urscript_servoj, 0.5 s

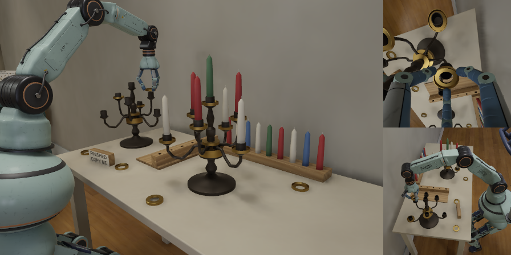R joints 0 30 67 1 72 61, 575 3 989, 0 2 -100, 48 -88 -2, 48, tips 0 -32 146, 25 15 146, -31 18 146. Torso joints 204. Base. Camera -542 -919 1172, 82 51 -26, 52 -85 -3
servoj([0.0039, 0.5240, 1.1737, 0.0222, 1.2629, 1.0592])
rq_move(168)
set_thumb([0.000, -0.032, 0.146])
set_index([0.025, 0.015, 0.146])
set_middle([-0.031, 0.018, 0.146])
set_torso([0.204])
set_base([0.000, 0.000, 0.0000])

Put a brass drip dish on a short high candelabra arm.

servoj([-0.0068, 0.5397, 1.1614, -0.0008, 1.2755, 1.0772])
rq_move(195)
set_thumb([0.000, -0.026, 0.145])
set_index([0.017, 0.010, 0.143])
set_middle([-0.022, 0.012, 0.144])
